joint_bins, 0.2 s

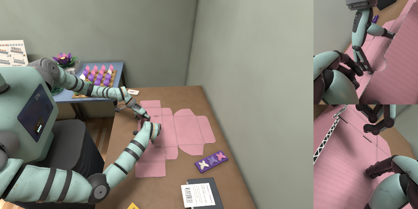R joints 51 13 -41 71 68 -69 3, 531 41 13, 2 2 -100, 49 87 3, 81, tips 13 -9 102, 18 89 104, 4 90 105. L joints 23 33 -26 114 51 -73 31, 474 127 52, 17 -10 -98, -82 54 -20, 31, tips 14 -9 91, 13 -69 91, 5 -37 62. Torso joints 273. Base. Camera 455 -463 725, 12 72 -68, 98 -18 -1

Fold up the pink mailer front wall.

128 128 128 128 128 128 128 225 128 128 128 128 128 128 128 128 128 134 133 131 107 138 143 109 92 128 128 128 128 128 128 128 128 128 128 128 128 128
